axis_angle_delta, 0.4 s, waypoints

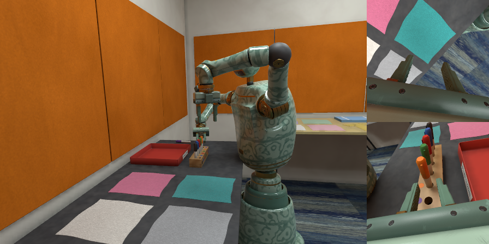R 346 -211 96, 22 88 -43, 97 -24 0, 35. L 431 274 320, -1 -2 -100, -100 0 1, 60. Base. Camera 707 1296 493, -16 -97 -17, -98 17 -5

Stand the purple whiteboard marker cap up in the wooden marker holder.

right position: 0.6 -5.1 1.1; rotation: -0.70 0.39 -0.60 11.9
left position: 0.0 0.0 0.0
base: 0.0 0.0 0.0
